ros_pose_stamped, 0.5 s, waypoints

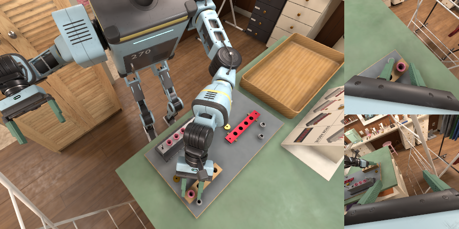R 363 -457 249, 87 12 -48, 9 -99 -8, 110. L 705 -133 66, 54 -39 -75, -59 -81 0, 40. Base. Camera 761 -201 702, -48 20 -85, 46 89 -5
right_pose: {position: {x: 0.3630, y: -0.4566, z: 0.2486}, orientation: {x: -0.861, y: -0.018, z: -0.505, w: 0.057}}
right_gripper: {position: 0.1100}
left_pose: {position: {x: 0.7046, y: -0.1335, z: 0.0662}, orientation: {x: 0.889, y: -0.290, z: 0.338, w: 0.111}}
left_gripper: {position: 0.0404}
base: {forward: 0.0000, left: 0.0000, turn_left: 0.000}

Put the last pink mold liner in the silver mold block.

left_pose: {position: {x: 0.7046, y: -0.1333, z: 0.0650}, orientation: {x: 0.889, y: -0.289, z: 0.338, w: 0.111}}
left_gripper: {position: 0.0003}
